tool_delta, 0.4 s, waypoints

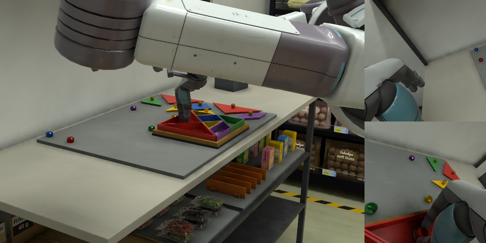R 16 501 1652, 1 100 0, -25 1 97, 6, tips 21 39 153, 24 77 155, 9 54 88. L -124 223 1170, 0 100 0, 99 0 -17, 119, tips 22 14 152, 30 -130 154, 6 -130 154. Camera 549, 1 30 96, 100 -2 0

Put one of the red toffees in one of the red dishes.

R500500500500500500506t500496500i499504500m500500505 L500500500
